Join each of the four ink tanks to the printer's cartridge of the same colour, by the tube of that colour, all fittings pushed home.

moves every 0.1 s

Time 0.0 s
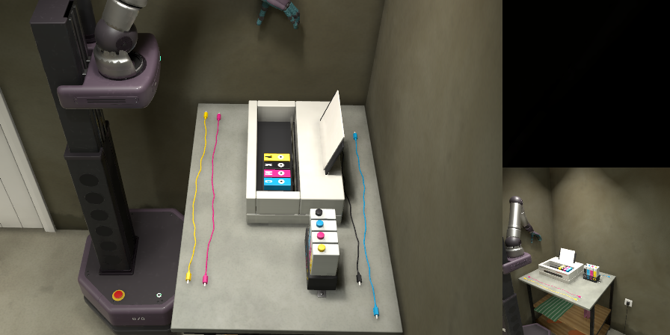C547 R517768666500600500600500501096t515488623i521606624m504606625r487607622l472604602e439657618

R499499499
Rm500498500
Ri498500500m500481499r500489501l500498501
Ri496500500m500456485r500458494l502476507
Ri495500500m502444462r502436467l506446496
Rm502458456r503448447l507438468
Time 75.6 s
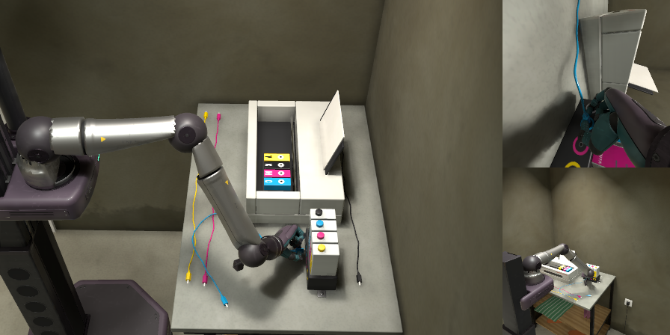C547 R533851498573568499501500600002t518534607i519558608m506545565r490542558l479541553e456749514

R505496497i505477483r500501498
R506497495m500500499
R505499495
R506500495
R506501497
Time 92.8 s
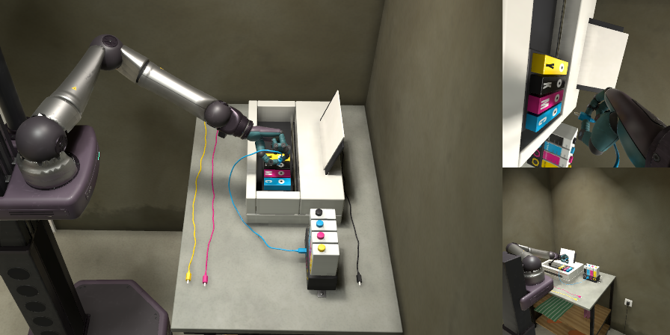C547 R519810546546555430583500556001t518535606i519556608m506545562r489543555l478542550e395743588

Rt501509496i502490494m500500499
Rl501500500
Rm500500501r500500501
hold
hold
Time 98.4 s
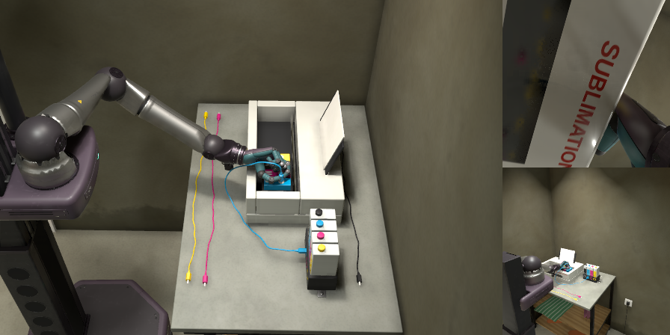C547 R520824543559525423581481555000t513536605i519557607m506545562r490543556l478542551e394769586

R497507495
R497507497
hold
hold
R498506498
R498503500
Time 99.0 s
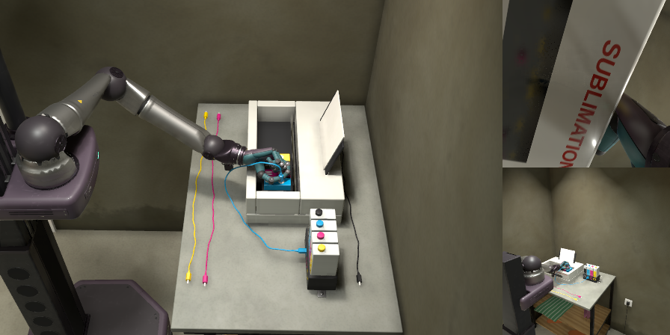C547 R520824543559525423581481555000t514537605i519557607m506545562r490543556l478542551e394769586

R499499501
R499497500499500502500
R498496499498500502500
R497497497
R497498496500500499500
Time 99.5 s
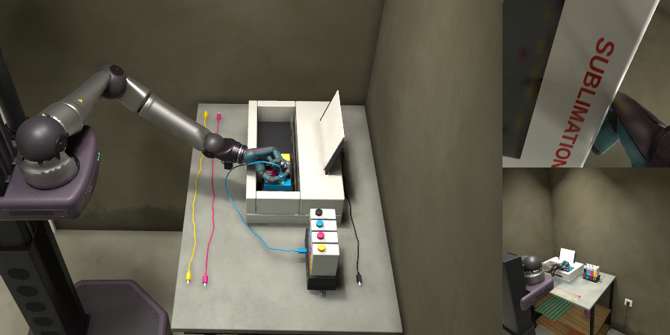C547 R520824543558526423582483555000t515536605i519557607m506545562r490543556l478542551e394767586

R496500498
R495502500
R496504502501500499500
R497505502
R499506502
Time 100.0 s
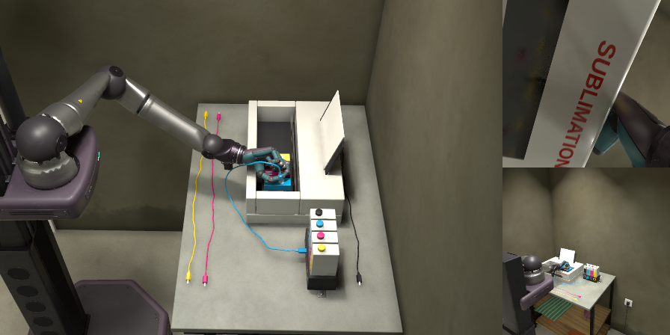C547 R520824543558525423581481555000t515536606i519557608m506545562r490543556l478542551e393768586

R501506500
R501506498
R500506496
R498507495i505477483
R497507496
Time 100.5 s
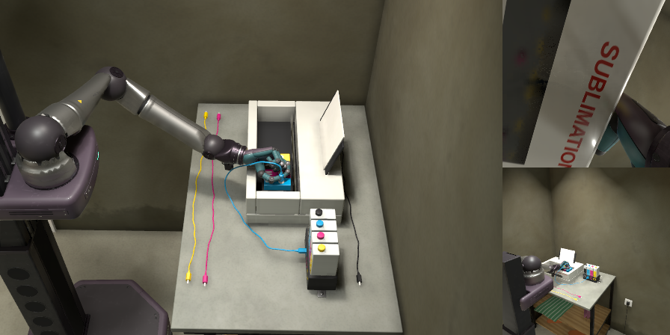C547 R520824543559525423581481555000t513537605i519557608m506545562r490543556l478542551e394769586

R495507497
R495508499
R495508501
R496507502
R497507500
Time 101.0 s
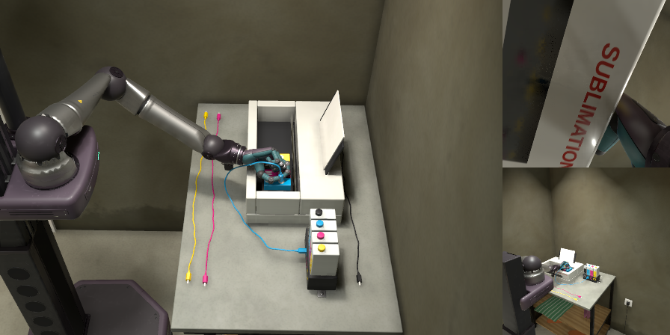C547 R520824543558525423581480555000t513537605i519557608m506545562r490543556l478542551e394769586

R498507498
hold
hold
R499503499497500505500t506518489i504481488
R499498499494500509500t502506497i501493497
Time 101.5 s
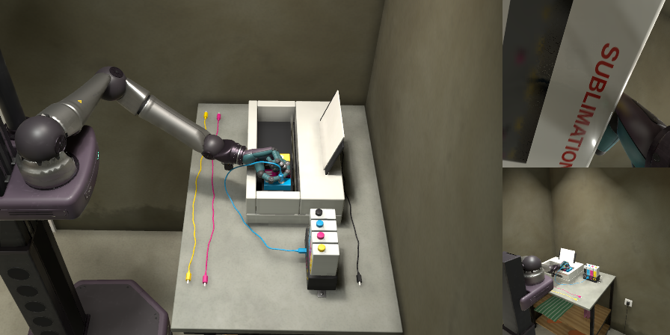C547 R520824543558525423581482555000t513537605i519557608m506545562r490543556l478542551e394768586

R499498499t500499500i500501500
R499498499497500504500t500497500i500503500
Rt499495501i500504499
Rt501490500i499509499m500499505r500498503l501498502
Rt503491500m500499506r500497504l500499503
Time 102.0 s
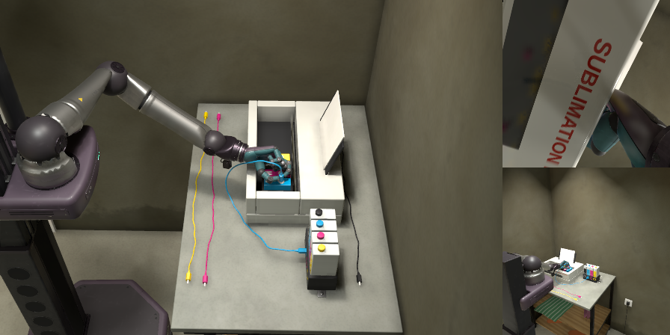C547 R520824543556526422582490556009t513530606i518563608m506545563r490542557l478542551e395765587

Rt503497500i499504500m500500506r500498506l500499504
Rt503501500m500500506l500499503
Rm500500505l502498504
Rm500499505r500500502l501498503
Rr500500502l501500504
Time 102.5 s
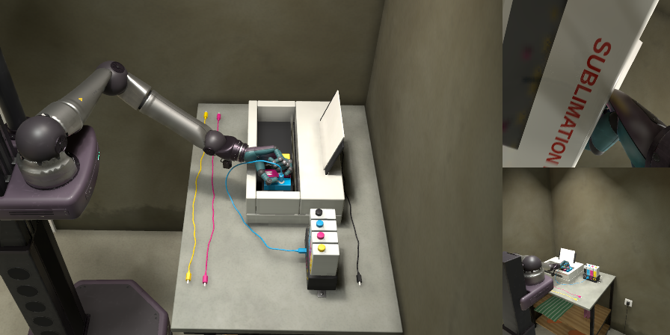C547 R520824543556526422582490556013t517527606i517567608m506544573r490540563l479539557e395764587

Rr500500502l500500502
Rr500500502
R497499501
R495498504r500500501
R492495509502500502500
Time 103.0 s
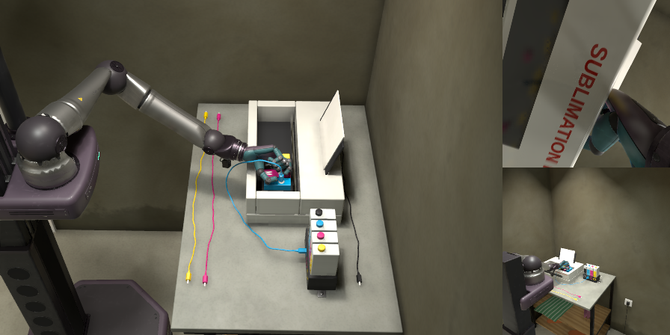C547 R519823544556526422582490556013t517527606i517567608m506544574r490540566l479539559e395764587

R490489513504500504500
R488480517508499509500
R487472518512499514500
R488466515515499517500
R490465510516499517500e486475505
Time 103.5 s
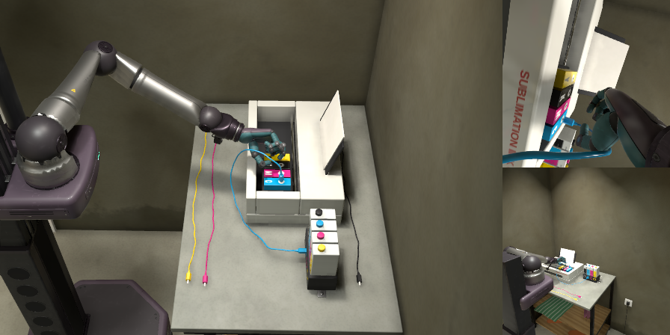C547 R514814552551548428583496556013t517527606i517567608m506544574r490540566l479539559e390749590

R493472506513500514500e489489503
R495481504509499509500e495490501
R497490501505500505500e500488500
R498495499
R499497499501500501500
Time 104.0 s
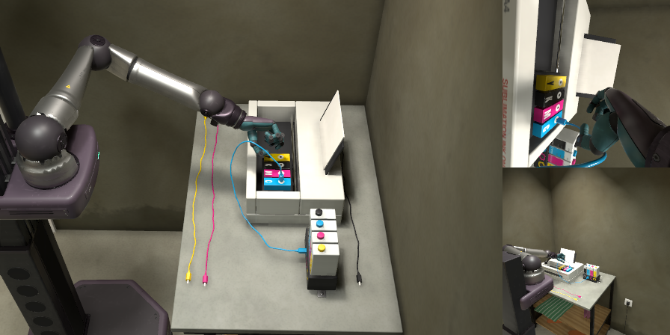C547 R513808554545560434583500556013t517527606i517567608m506544574r490540566l479539559e387745591

hold
Rt500500501
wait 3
R498499498t500499500
hold
R498499497
Rt500500499
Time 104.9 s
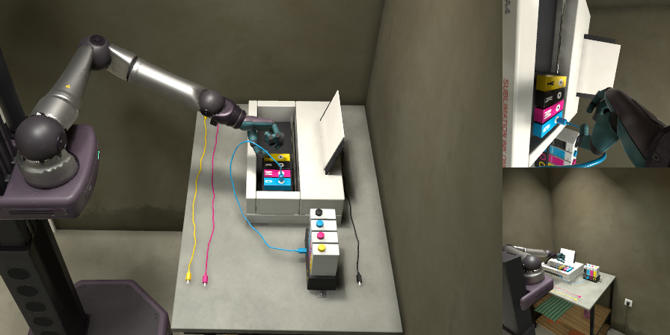C547 R513808554545561434583500556013t517527607i517567608m506544574r490540566l479539559e387745591

hold
hold
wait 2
Re506485498
hold
R499501498499500499500e508481497
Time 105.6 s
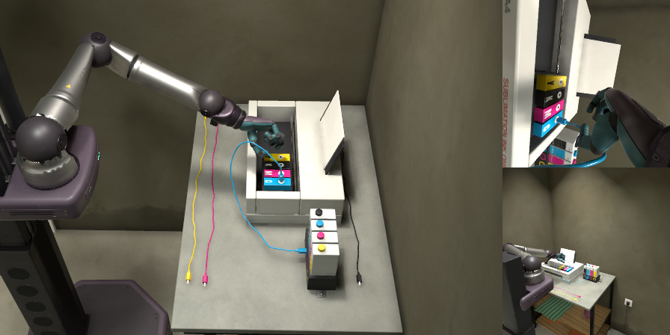C547 R513808554545561434583500556013t517527606i517567608m506544574r490540566l479539559e388743590

R499504497497500498500e506493498
R501510495494500496500e507500499
R504519492489500493500e508510499
R506526489485500489500e515516497
R509530488482500487500
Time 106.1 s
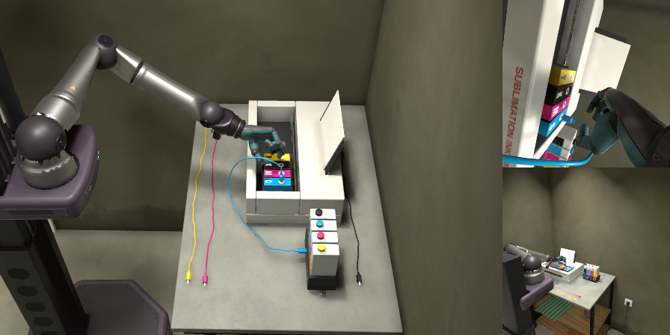C547 R514813551549548427583500556013t517527606i517567608m506544574r490540566l479539559e391744590

R510529486483500488500e515538495
R510523483486500491500e511540495
R509516482491500494500
R508508485
R506503488
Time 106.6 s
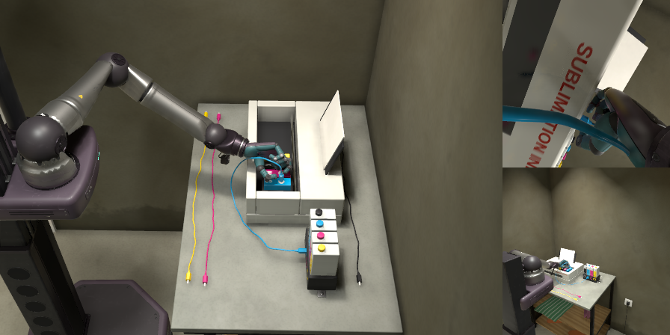C547 R520823544554527420583500556013t517527606i517567608m506544574r490540566l479539559e397757587

R504501491
R502500494
hold
hold
hold
Rt500505500i501495500
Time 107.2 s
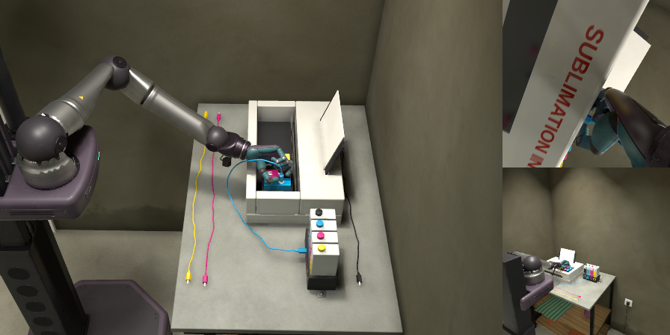C547 R521823543554527420583500556013t517527606i517567608m506544574r490540566l479539559e398760587

hold
Ri500495500
Ri500495500
Rt500501500i500495500
Rt500502500i501495500
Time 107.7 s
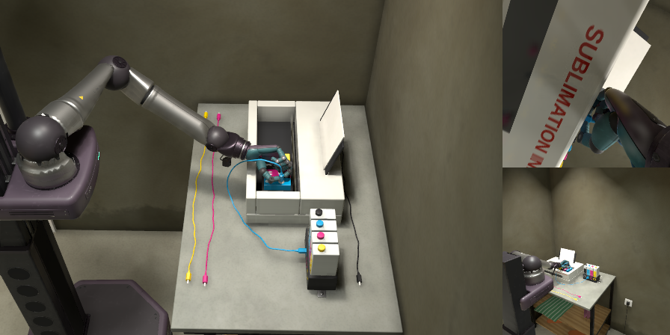C547 R521823543554527420583500556004t517532606i518559608m507544574r490540566l479539559e397760587

Rt500503500i501495500
Rt500500499i500498499
Rt501503498i501496497m500500498r500500499l500501499
R499499499t501506496i501494495m500500497r500500497l501500497
Rt501507497i501494496m500500497l501501497
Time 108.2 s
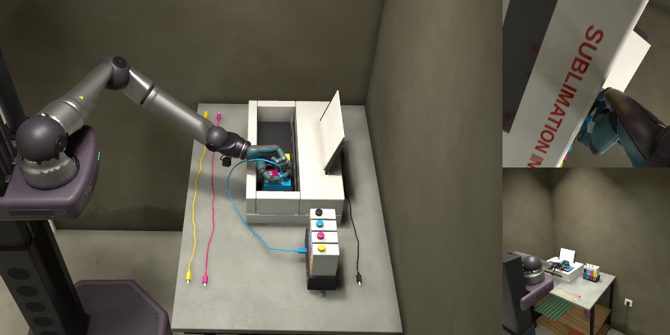C547 R521823543554527420583500556002t518533606i519557608m507544573r490540565l478539558e398760587

Rt500507497i501492496m500500497r500500497
Rm500500497r500500497l501501498
Rm500500497l500500498
Rm500500497r500500497l500500498
hold
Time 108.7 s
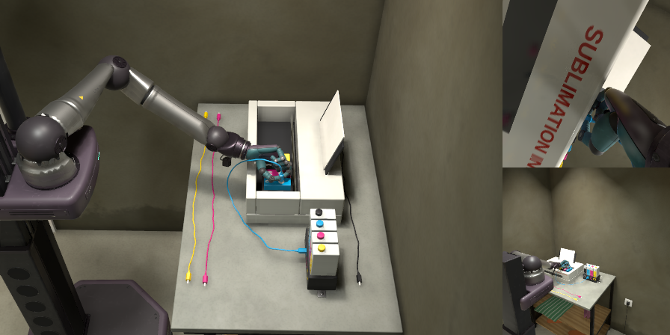C547 R521823543554527420583500556001t517534606i518557608m507544568r490540561l479540555e397760587

R499499498500500499500t502512494i503488493m500500497r500501498l500501498
R498500498502500496500t503519489i505481487
R497500498503500495500t503523486i505478484m500500497r500501498l500501498
R496501498503500495500t503523486i505478484m500501498r500501498
R497503497503500497500
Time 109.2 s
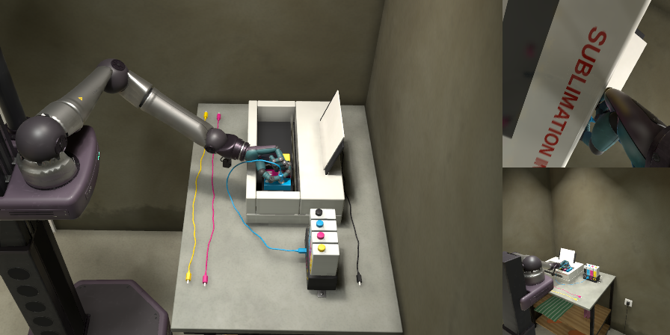C547 R520823542555526421583495556000t517536605i519557607m507544564r490541557l478541552e396763587

R497505496502500497500i505477484m500501499r500501499l500501499
R496506496r500501499
R495507498
R495507500
R496508501i506476482r499501499
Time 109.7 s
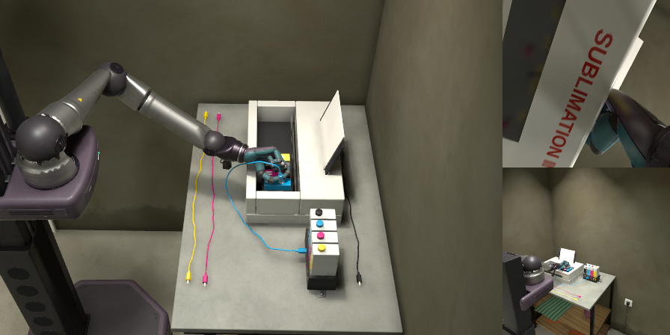C547 R520823542556526421582491556000t517537605i518558609m507545563r490542556l478542551e395765587

R498508501
R500509500
R500509498
R500509496
R499509495
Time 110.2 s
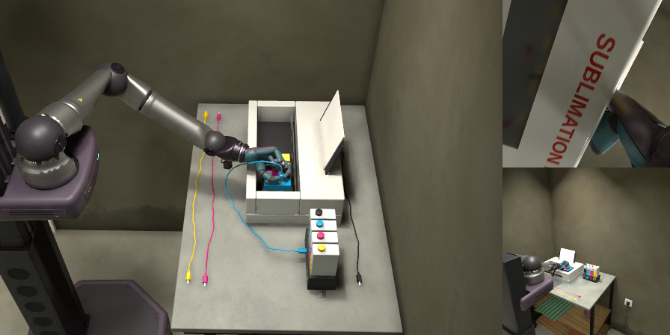C547 R520824543556526421582490556000t515538604i518558609m507545563r489543556l478542551e396765586

R497508495
R495508496500500501500
R494508497
R494508499
R495508501
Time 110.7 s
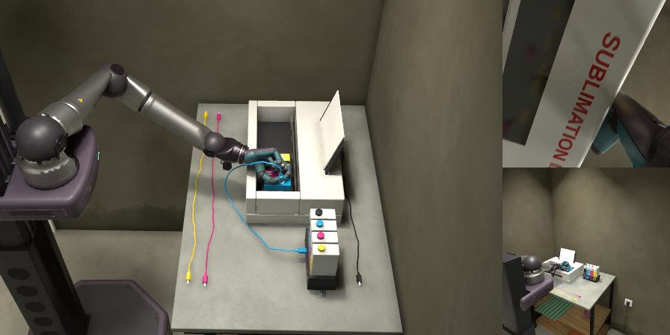C547 R520825542556526421582490556000t516538603i518558609m507545563r489543556l478542551e395766586

R497506502i506474480
R498506502
R499506500
R500506498
hold
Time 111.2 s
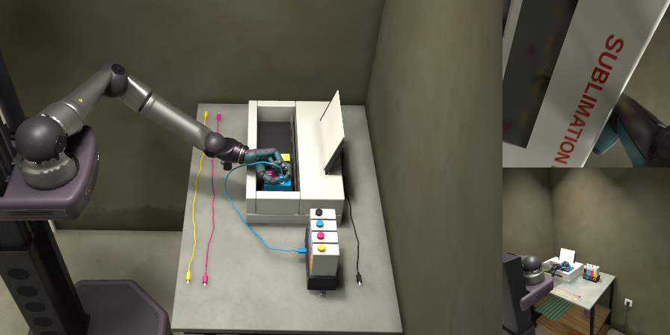C547 R520825542556526421583490556000t515538603i518558610m507545563r489543556l478542551e396766586

R498506498
R497506499
hold
hold
R498501499497500505500t503512494i503484490e503488500
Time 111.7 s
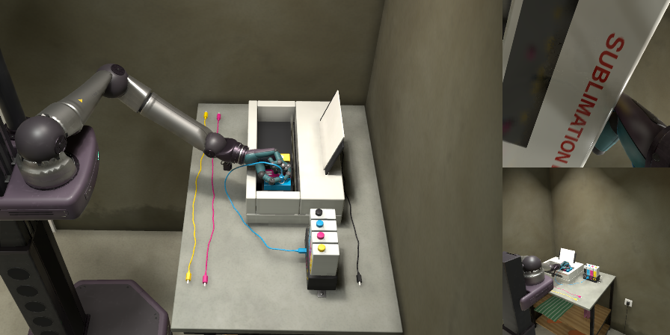C547 R520825542556526421582491556000t515538603i518558610m507545563r489543556l478542551e395766586

R498498499495500509500t500501500i500498500
R499498498495500508500t500498500i500501500
R499498498t499496500i499503499
R499498498t499491500i499509498m500499502r500499502l500499501
Rt500490501i499509497m500499506r500498504l501498503
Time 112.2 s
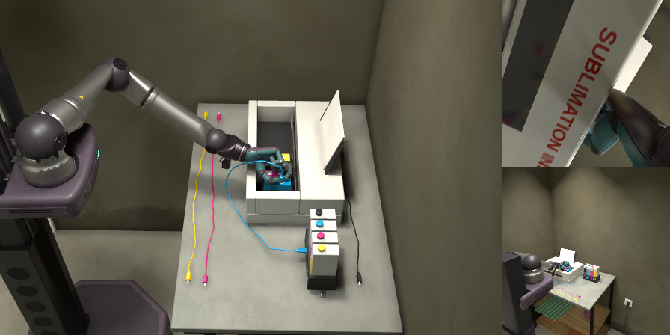C547 R520825542554526420583500556009t515531604i517565609m507544564r490542557l478542551e397761586

Rt501493502i499506498l501498506
Rt502498502i500500499m500500506r500499506l501499503
Rm500500506
Rr500500504l500500502
Ri500499500
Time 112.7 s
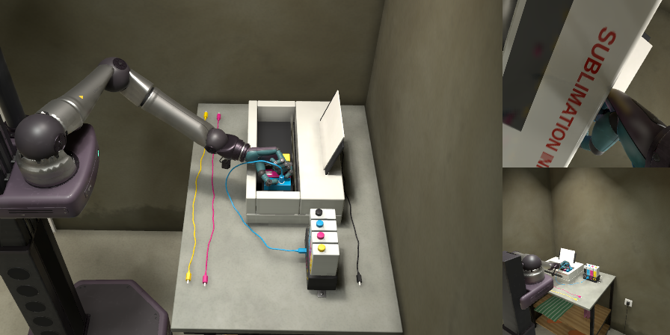C547 R520824542554526420583500556014t517527606i517567608m507544573r490541564l478540556e397761586

Rr500500502
Rr500500502l500500502
hold
R497499501
R495498504
R492495509502500501500l501499501
R490489514505500503500
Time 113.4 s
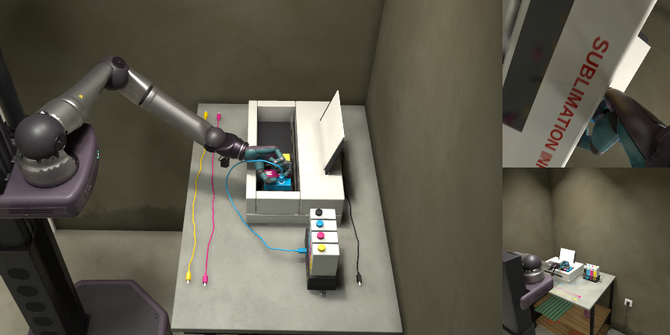C547 R519824544554527420583500556013t517527606i517567608m507544574r490541566l478540559e396759587

R488479518510500506500
R486470519515500509500
R487464517518500512500
R489464513518500513500
R492471508515500511500e493473501
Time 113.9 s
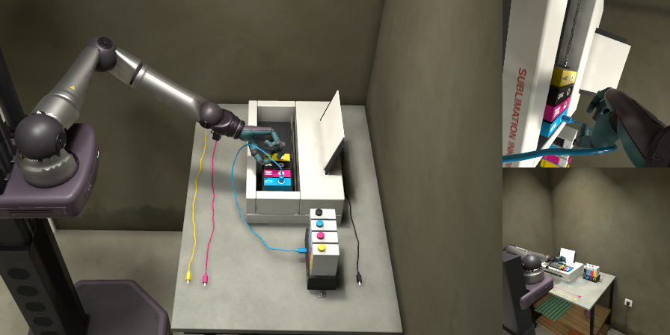C547 R514814552550548427583500556013t517527606i517567608m507544574r490541566l479539560e390745590

R495480505510500507500e497481500
R497489501506500504500e501485499
Re502490499
hold
hold
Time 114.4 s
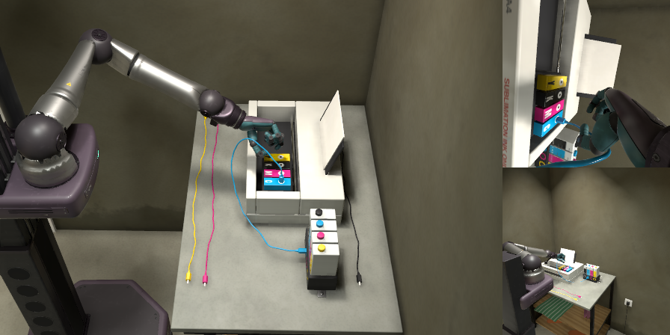C547 R512808554545561434583500556013t517527606i517567608m507544574r490541566l479539560e389739590

hold
hold
Rt500500501e504487498
hold
Re506483497
hold
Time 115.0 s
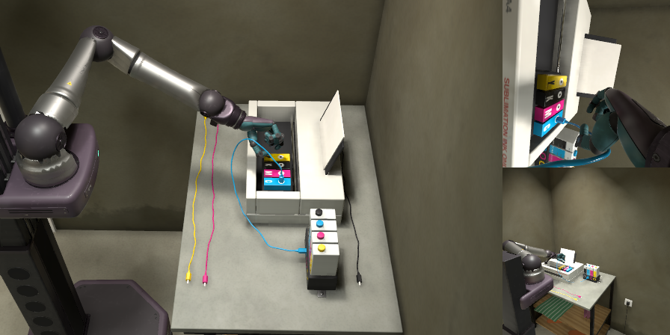C547 R512808554545560434583500556013t517527607i517567608m507544574r490541566l479539560e390736589

R498498500t500499500i500501500
R497499503
R494498509t500499499
R490496517
R484493524e496466494
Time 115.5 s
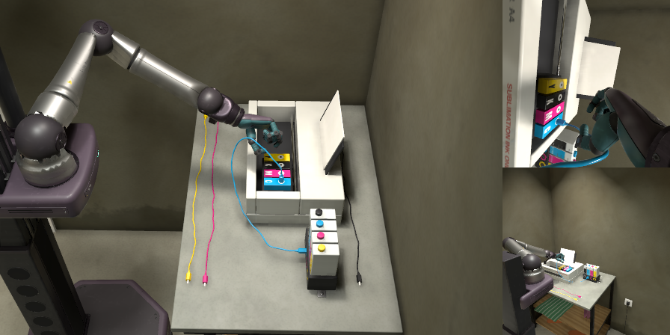C547 R511808557545560434583500556014t517526606i517568608m507544574r490541566l479539560e391730588

R475487526
R466480523
R457471515
R450464507
R446461502
